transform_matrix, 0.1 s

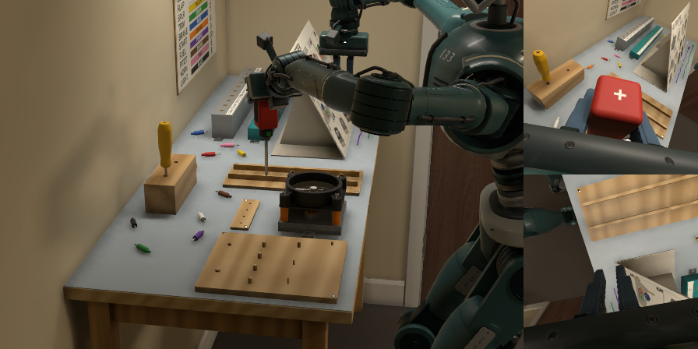R 350 -238 215, 0 -1 -100, 100 0 0, 16. L 488 68 270, 39 -77 -50, -89 -46 0, 42. Base. Camera 181 1768 809, 17 -91 -38, -98 -18 -1
right matrix: -0.003 1.000 -0.001 0.350 1.000 0.003 -0.012 -0.238 -0.012 -0.002 -1.000 0.215; gripper: 0.016
left matrix: 0.234 -0.889 0.395 0.488 -0.445 -0.459 -0.769 0.068 0.864 0.004 -0.503 0.270; gripper: 0.042
base: 0.000 0.000 0.000

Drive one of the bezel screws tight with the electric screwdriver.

right matrix: -0.003 1.000 -0.001 0.350 1.000 0.003 -0.013 -0.238 -0.013 -0.001 -1.000 0.216
left matrix: 0.166 -0.947 0.276 0.455 -0.468 -0.322 -0.823 0.084 0.868 0.007 -0.496 0.269; gripper: 0.028
